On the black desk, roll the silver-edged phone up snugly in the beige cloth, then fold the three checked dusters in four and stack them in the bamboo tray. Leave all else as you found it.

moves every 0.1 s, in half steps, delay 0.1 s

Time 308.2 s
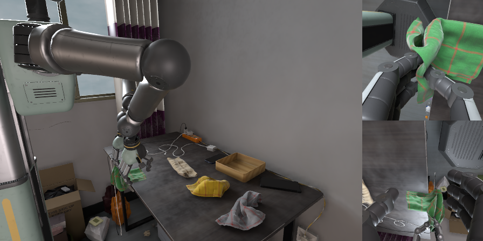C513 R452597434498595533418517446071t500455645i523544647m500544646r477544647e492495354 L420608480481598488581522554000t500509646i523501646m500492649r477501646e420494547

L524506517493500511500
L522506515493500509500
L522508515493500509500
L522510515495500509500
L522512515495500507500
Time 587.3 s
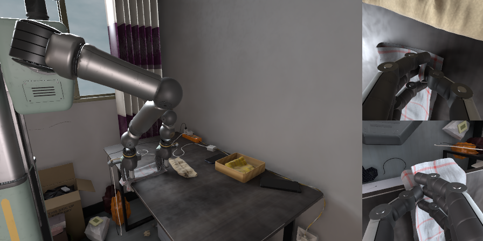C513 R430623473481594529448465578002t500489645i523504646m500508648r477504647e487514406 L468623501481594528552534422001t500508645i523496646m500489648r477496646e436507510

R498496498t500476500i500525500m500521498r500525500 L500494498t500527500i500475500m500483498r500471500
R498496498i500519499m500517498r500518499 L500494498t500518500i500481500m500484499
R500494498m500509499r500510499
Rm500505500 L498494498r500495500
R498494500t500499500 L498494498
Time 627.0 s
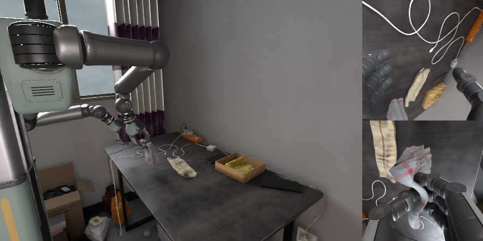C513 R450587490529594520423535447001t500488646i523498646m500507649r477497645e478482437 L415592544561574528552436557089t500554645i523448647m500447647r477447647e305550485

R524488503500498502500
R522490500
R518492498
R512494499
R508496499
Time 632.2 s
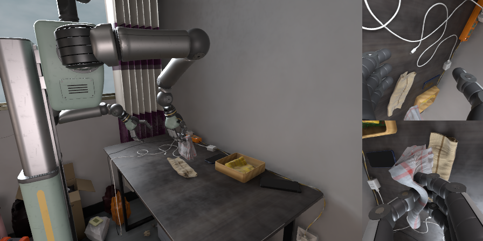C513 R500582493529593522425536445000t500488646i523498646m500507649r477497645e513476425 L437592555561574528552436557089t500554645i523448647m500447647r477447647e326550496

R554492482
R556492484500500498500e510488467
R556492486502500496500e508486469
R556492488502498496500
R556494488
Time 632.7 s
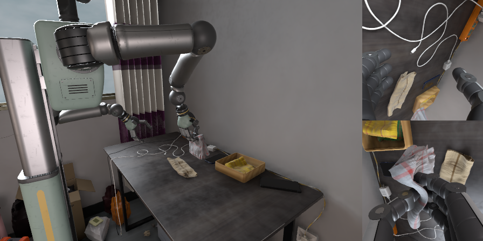C513 R515580490531592523426539445000t500488646i523498646m500507649r477497645e516473415 L437593555561574528552436557089t500554645i523448647m500447647r477447647e326550496

R555494492
R557494492502498498500
R557494494
R555496494500498498500
R555496496502498496500
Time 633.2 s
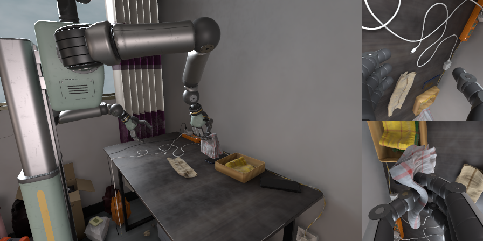C513 R531579488531592525428540444000t500488646i523498646m500507649r477497645e517473409 L437592555561574528552436556089t500554645i523448647m500447647r477447647e326550496

R555496498502500496500
R556498500502500496500
R556498502502500496500
R556498502504500496500e500498500
R554496502504500496500e500498502
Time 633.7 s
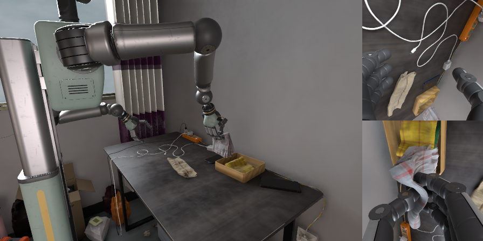C513 R547579489534590527429543445000t500488646i523498646m500507649r477497645e517473407 L437592555561574528552436557089t500554645i523448647m500447647r477447647e326550496

R556496504503500494500e500508504
R554498506503500494500e499512506
R553496510504500496500
R555498512504500496500
R553498516502500496500
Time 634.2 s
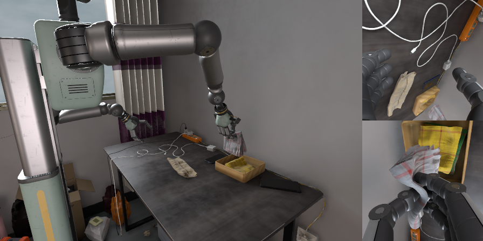C513 R563578492537588530431548446000t500488646i523498646m500507649r477497645e517476409 L437592555561574528552436556089t500554645i523448647m500447647r477447647e326550495

R550500520502500496500
R550502522502500496500
R548506522502500496500
R544508519502502496500
R536510516502502496500
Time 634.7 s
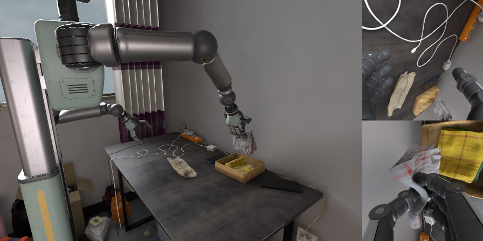C513 R578580498540586531432551447000t500488646i523498646m500507649r477497645e515481418 L437592555561574528552436557089t500554645i523448647m500447647r477447647e326550495

R529514513502500496500
R523516511e491538525
R515518508
R510516503
R506512503
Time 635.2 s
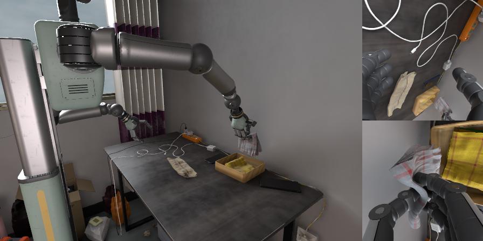C513 R583585501541586532432552447000t500488646i523498646m500507649r477497645e513489424 L437592555561574528552436557089t500554645i523448647m500447647r477447647e326550495

R504510500
hold
hold
hold
hold
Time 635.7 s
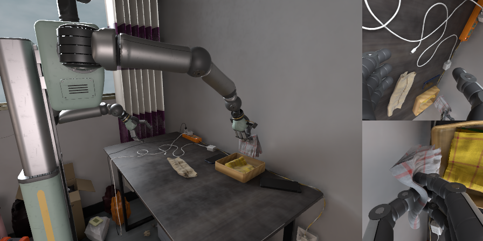C513 R584586501541586532432552447000t500488646i523498646m500507649r477497645e512491425 L437592555561574528552436557089t500554645i523448647m500447647r477447647e326550495

hold
hold
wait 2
R496500498
R496504496
R497510494
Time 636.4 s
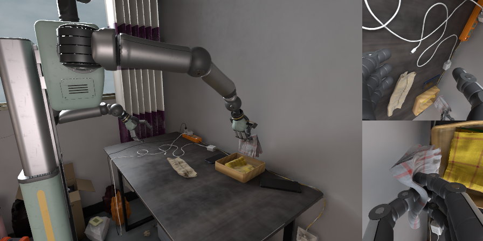C513 R583587501541586532433552447000t500488646i523498646m500507649r477497645e512491425 L437592555561574528552436557089t500554645i523448647m500447647r477447647e326550495

R497514492
R497518492500500502500
R495522491
R495524493
R495522493
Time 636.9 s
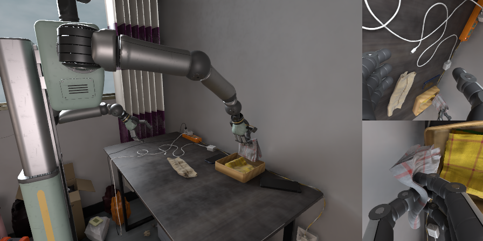C513 R583593499540586532432551447000t500488646i523498646m500507649r477497645e512494425 L437592555561574528552436557089t500554645i523448647m500447647r477447647e326550496

R491522491
R489520489500500502500
R487518487498500502500
R485516486498500502500
R483514486498500504500
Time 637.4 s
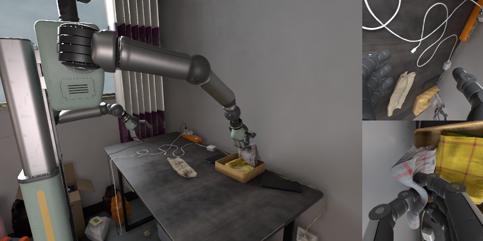C513 R580598497539587530431550447000t500488646i523498646m500507649r477497645e512497424 L437592555561574528552436557089t500554645i523448647m500447647r477447647e326550495

R483512486
R481514486498500504500
R480514484
R481512486498500504500
R481512486498500504500
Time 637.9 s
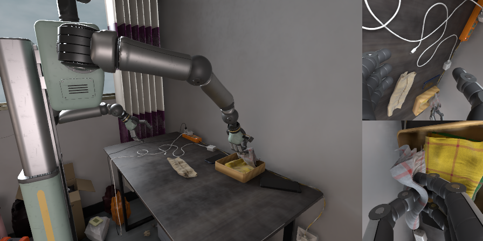C513 R576603493536589529430546446000t500488646i523498646m500507649r477497645e512498421 L437592555561574528552436557089t500554645i523448647m500447647r477447647e326550496

R481512486498500504500
R481512486496500504500
R483514486495500506500
R483514486495500506500
R483514486495500506500
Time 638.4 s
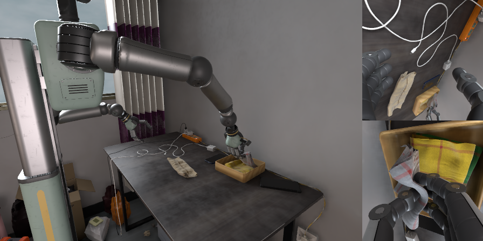C513 R571607490532591525428541444000t500488646i523498646m500507649r477497645e512499420 L437592555561574528552436557089t500554645i523448647m500447647r477447647e326550496

R485514488495500506500
R485516488495500507500
R487518488495500507500
R489518493495500507500
R491514495495500506500
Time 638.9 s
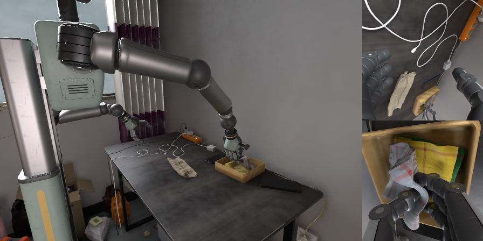C513 R568612487526594521425533442000t500489646i523498646m500507649r477497645e511502423 L437592555561574528552436557089t500554645i523448647m500447647r477447647e326550496

R494510495496500504500
R496506496
R498502498500500502500
hold
hold
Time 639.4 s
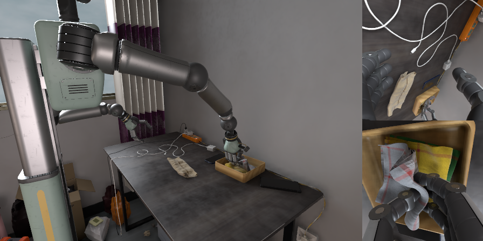C513 R567614487524595519425530442000t500489646i523497646m500507649r477497645e509503425 L437592555561574528552436557089t500554645i523448647m500447647r477447647e326550496

hold
R498500498498500500500t500508496i500501500m500492496r500502500
R498500498498500502500t500498498i500513501m500503497r500513501
R496500498495498506500t500487499i500523501m500514498r500523502
R494498495493498509500t500483500i500526501m500519498r500526501
R493496495491500509500t500484500i500520500m500518499
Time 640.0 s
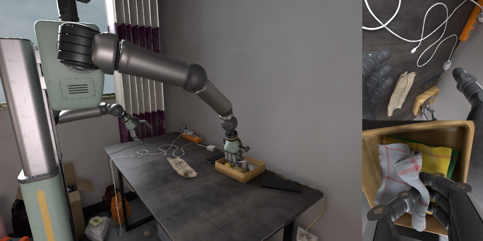C513 R567615486521596516424526440012t500484645i523511646m500513647r477511647e507505429 L437592555561574528552436557089t500554645i523448647m500447647r477447647e326550495

R493496493491502509500m500511499r500512500
R493498491491500511500
R493494493491500511500t500498500i500502500m500501500
R489490495493500509500r500501500
R487488492495500507500
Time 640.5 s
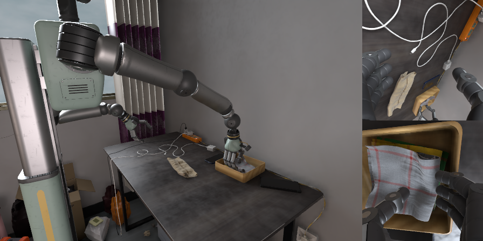C513 R565614485511599508422514439038t500471645i523527646m500527646r477527647e498510441 L437592555561574528552436557089t500554645i523448647m500447647r477447647e326550495

R487492487495500506500
R486494484
R482496484498500504500
R482494484498500504500
R480494482
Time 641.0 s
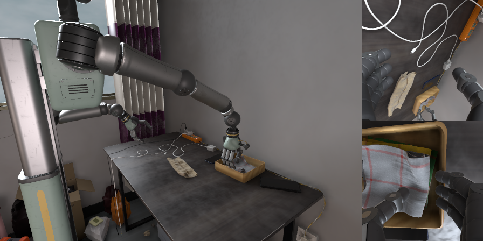C513 R562613483506600505422508439038t500471645i523527646m500527646r477526646e501507439 L437592555561574528552436557089t500554645i523448647m500447647r477447647e326550495

R484490484
R485486488
R489480491502500496500
R493472493505500493500
R494462495509500491500e531476437
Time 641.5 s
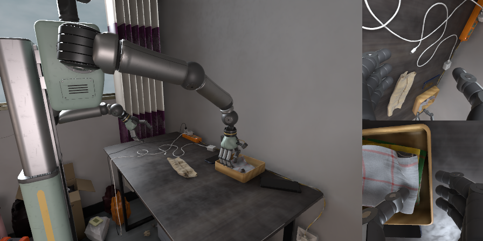C513 R558609480508600506422510439038t500471645i523527646m500527646r477527647e510499425 L437592555561574528552436557089t500554645i523448647m500447647r477447647e326550496

R496454498509500489500
R502446498512500487500
R504438502512500485500
R504438502512500485500
R504438504512500487500
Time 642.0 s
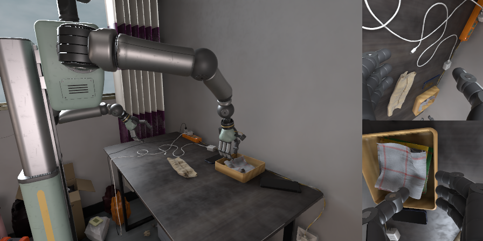C513 R559596480520597515424525440038t500471645i523527646m500527646r477527647e517490409 L437592555561574528552436556089t500554645i523448647m500447647r477447647e326550495

R506444505509500491500
R504454502505500493500
R502466502502500496500
R502476502502500498500
R502484500
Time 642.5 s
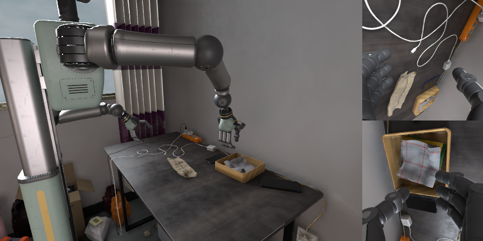C513 R561583482527594521426535442038t500471645i523527646m500527646r477527647e518485403 L437592555561574528552436557089t500554645i523448647m500447647r477447647e326550495

hold
hold
hold
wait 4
R502500502t500503500i500497500m500497500r500497500
R507502507500500498500t500507500i500494500m500494500r500493500
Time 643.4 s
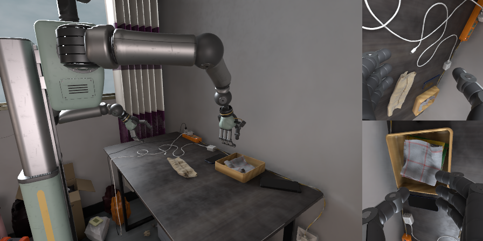C513 R561582482527594521426535442036t500472645i523525646m500526646r477526647e518485403 L437592555561574528552436556089t500554645i523448647m500447647r477447647e326550495

R513502512502500496500t500510500i500490500m500490500r500490500
R517504514504500496500t500512500i500489500m500489500r500488500
R520508516505500494500t500502500i500499500m500499500r500499500
R526510521505500494500t500505498i500498499m500498499r500497499
R530514523505500493500t500502500i500498500m500498500r500498500
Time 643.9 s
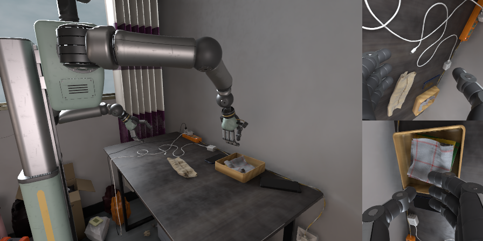C513 R567584487531592524427539443019t500481645i523518646m500518646r477517646e517487407 L437592555561574528552436557089t500554645i523448647m500447647r477447647e326550495

R531520526505500493500t500504500i500496500m500496500r500495500
R532524522507500491500t500503501m500496501
R530524521507500491500t500500501i500501500m500501500r500499500
R528528517507500491500t500504499i500498500m500498500r500498500
R526532517509500491500t500501500i500499500r500499500
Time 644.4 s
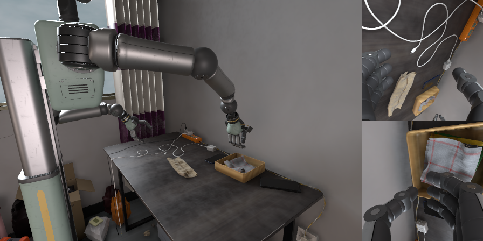C513 R576591494537588529431547446013t500484645i523515646m500515647r477513647e515494414 L437592555561574528552436557089t500554645i523448647m500447647r477447647e326550495

R523538513507500491500i500500501m500499500
R517540510507500491500t500504498i500499499m500498499r500498499
R515542508507502491500t500499500i500501500m500501500r500500501
R513542506507500491500t500503499i500498499m500499499r500499499
R511540505505500493500t500505498i500497499m500497499r500497499
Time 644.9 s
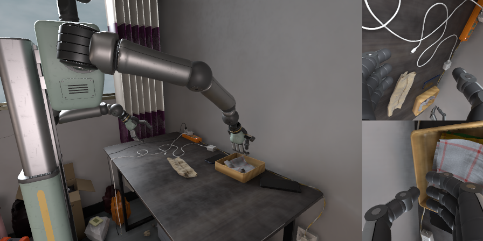C513 R581603497544583535435556449009t500487644i523514646m500513646r477512647e511505419 L437592555561574528552436557089t500554645i523448647m500447647r477447647e326550495

R509536505505500494500t500506498
R505530509
R501522510i500498500
R499516508t500495502i500501501m500502501r500503501
R499510506
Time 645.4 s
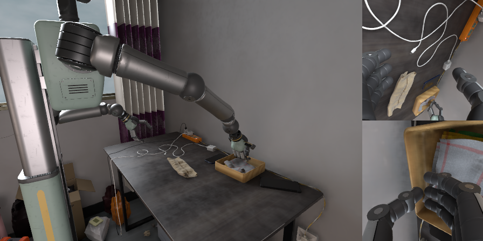C513 R583611499546581536436559450001t500491643i523511645m500510645r477509646e506512426 L437592555561574528552436557089t500554645i523448647m500447647r477447647e326550495

hold
hold
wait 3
R498496498
hold
hold
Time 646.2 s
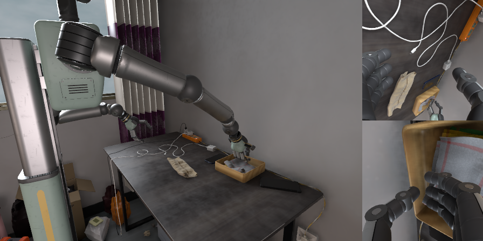C513 R583612500546581536436559450008t500487644i523512646m500512646r477512646e505513427 L437592555561574528552436557089t500554645i523448647m500447647r477447647e326550495

hold
R496498500
R496502504
R493504505
R493502507
R493502505
R491502505500502500500
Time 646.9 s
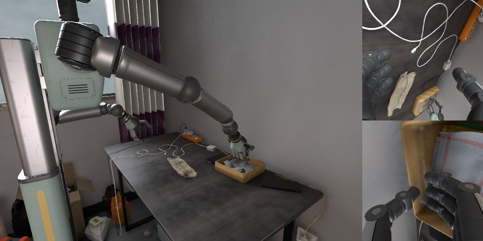C513 R582613502546581536436559450008t500487644i523512646m500512646r477512646e503514430 L437592555561574528552436557089t500554645i523448647m500447647r477447647e326550495

R491502505
R491504507
R491504505
R491502505
R491500505
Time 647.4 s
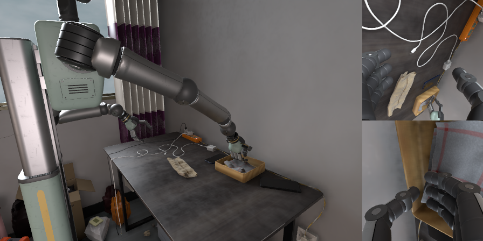C513 R581614504546581536436558450008t500487644i523512646m500512646r477512646e501516433 L437592555561574528552436557089t500554645i523448647m500447647r477447647e326550495

R491502505
R493502505
R493504505
R492506503
R494508499
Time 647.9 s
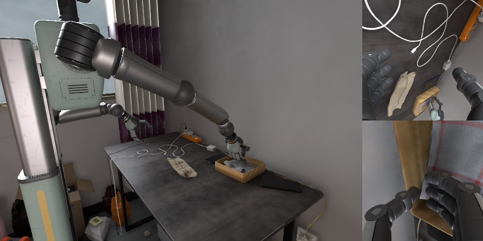C513 R579616506546581536436559450008t500487644i523512646m500512646r477512646e497518436 L437592555561574528552436557089t500554645i523448647m500447647r477447647e326550495

R496506500
R496506498
R494506497
R496504498
R498502496e492510501
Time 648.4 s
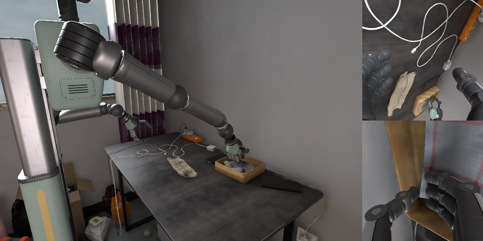C513 R579618506546581536436559451008t500487644i523512646m500512646r477512646e491522442 L437592555561574528552436557089t500554645i523448647m500447647r477447647e326550496

R498502496e490510499
R496504496
R495506493
R494502495e507496493
R496500496e503496494
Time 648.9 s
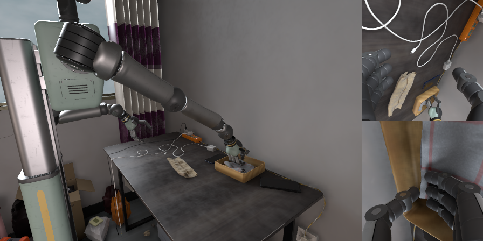C513 R579620507546581536436559451008t500487644i523512646m500512646r477512646e491523441 L437592555561574528552436557089t500554645i523448647m500447647r477447647e326550496

R497500494m500500501e494506499
Re492510501
R496498496
Rr500501501
hold
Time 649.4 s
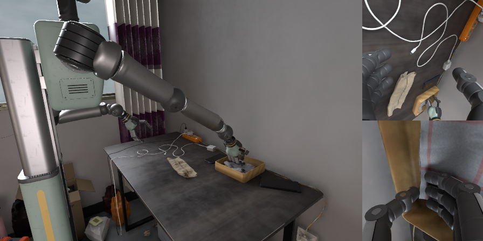C513 R578620506547581536436559451007t500487644i523512646m500511647r477511646e490524441 L437592555561574528552436557089t500554645i523448647m500447647r477447647e326550495

Rt500499501i500502501m500503501r500503501
R498494496
R500492496
R501490490m500503500r500503501e523480489
R501480494t500499500m500503500
R502464500t500496500i500505500m500507500r500507500
